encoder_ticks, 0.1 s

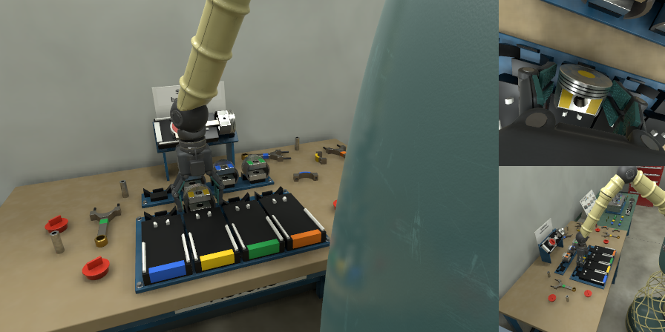R joints 130 -7 12 99 -10 -30 38, 748 -52 50, 1 0 -100, -27 -96 0, 89. Torso joints 679. Base. Camera 61 226 473, 77 -49 -41, -55 -83 -4
3523,1964,2187,3178,1938,1707,2476,89,679,0,0,2048

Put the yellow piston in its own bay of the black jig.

3523,1964,2187,3178,1938,1707,2476,89,680,0,0,2048
